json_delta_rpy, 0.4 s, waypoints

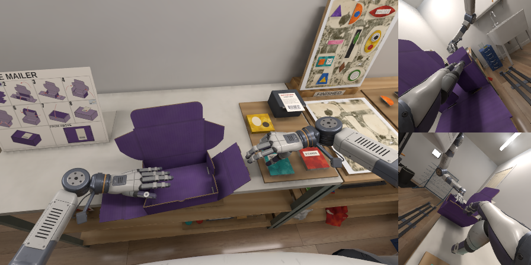R 416 -242 947, -4 58 -82, -5 82 58, 84, tips 15 -3 124, 24 96 125, 6 97 125, -10 41 66, -21 39 59. L 374 139 858, -1 -50 -86, -8 86 -50, 30, tips 55 -104 74, 27 -144 97, 4 -154 102, -17 -142 101, -39 -120 88. Base. Head -6 52. Camera 123 -8 1501, 61 -6 -79, -10 -100 0

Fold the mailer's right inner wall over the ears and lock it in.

{"right": {"position": {"x": -0.8, "y": 1.0, "z": 0.8}, "rotation": {"roll": 0.0, "pitch": 0.1, "yaw": 0.0}, "thumb": {"thumb_x": 0.0, "thumb_y": 0.1, "thumb_z": 0.0}, "middle": {"middle_x": 0.0, "middle_y": 0.3, "middle_z": 0.0}, "ring": {"ring_x": -0.1, "ring_y": 0.0, "ring_z": -0.3}, "little": {"little_x": 0.3, "little_y": 0.0, "little_z": 0.0}}, "left": {"position": {"x": -0.2, "y": -0.3, "z": -5.6}, "rotation": {"roll": 0.0, "pitch": 0.9, "yaw": 0.1}, "grip": 0.32, "thumb": {"thumb_x": 1.4, "thumb_y": 1.8, "thumb_z": 1.3}, "index": {"index_x": -0.2, "index_y": 0.0, "index_z": -0.2}, "middle": {"middle_x": 0.0, "middle_y": 0.6, "middle_z": 0.2}, "ring": {"ring_x": -0.4, "ring_y": -2.8, "ring_z": -4.1}, "little": {"little_x": -1.6, "little_y": -2.3, "little_z": -5.4}}}
